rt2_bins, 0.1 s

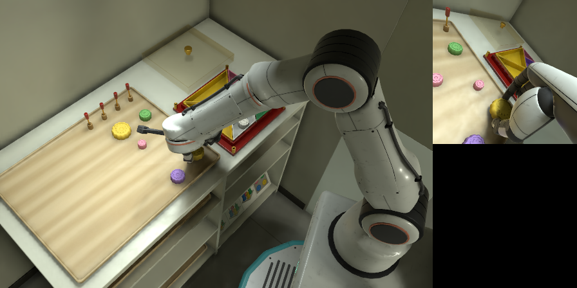R 567 -137 49, 0 0 -100, 10 -99 0, 28, tips 22 32 176, 22 101 178, 9 62 91, -14 59 81, -31 59 73. Base. Camera 277 496 1044, 19 -55 -81, -92 -38 4

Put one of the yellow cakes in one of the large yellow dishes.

0 129 117 138 128 129 125 230 128 128 128 128 128 128 128 128 128 128 128 128 128 128 128 128 128 128
